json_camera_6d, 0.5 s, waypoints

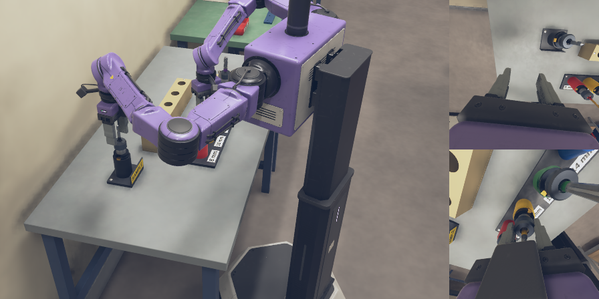R -64 -143 1839, -1 80 60, 84 -31 44, 41. L -309 -43 1478, -2 80 60, 36 -55 75, 55. Base. Camera 1125, 1 -80 -60
{"right": {"position": [-0.064, -0.143, 1.839], "rotation": [-0.536, -0.507, 0.675, 0.844, -0.312, 0.436], "gripper": 0.041}, "left": {"position": [-0.309, -0.043, 1.478], "rotation": [-0.933, -0.229, 0.276, 0.358, -0.552, 0.753], "gripper": 0.055}, "base": [0.000, 0.000, 0.000]}

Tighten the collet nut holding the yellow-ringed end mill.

{"right": {"position": [-0.065, -0.145, 1.839], "rotation": [-0.223, -0.588, 0.778, 0.975, -0.124, 0.186], "gripper": 0.001}, "left": {"position": [-0.309, -0.043, 1.479], "rotation": [-0.933, -0.228, 0.277, 0.358, -0.552, 0.753], "gripper": 0.055}, "base": [0.000, 0.000, 0.000]}
